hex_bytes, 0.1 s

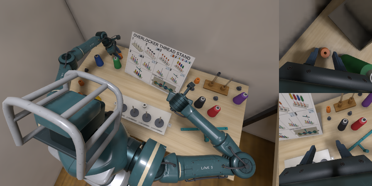R 174 749 324, 23 87 44, 89 0 -46, 67. L -202 925 783, 42 91 2, 4 0 -100, 47. Base. Camera 963, -5 90 44, 100 5 0

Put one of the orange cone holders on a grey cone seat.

80080080080080080063D7F87FF80C800800800EBE800800800
